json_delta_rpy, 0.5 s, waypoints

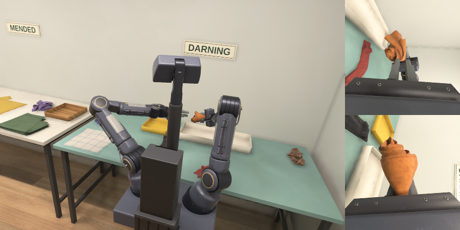R 578 -45 292, 75 60 -26, 12 26 96, 16. L 479 48 324, 63 -76 -18, 5 -19 98, 13. Base. Camera -789 -181 861, 89 22 -40, 28 -96 8

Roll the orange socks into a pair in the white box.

{"right": {"position": {"x": 24.1, "y": -21.6, "z": -12.1}, "rotation": {"roll": -19.6, "pitch": -7.9, "yaw": 2.1}, "grip": 0.12}, "left": {"position": {"x": -0.1, "y": 0.2, "z": 0.0}}, "base": {"forward": 0.1, "left": 0.0, "turn_left": 0.0}}
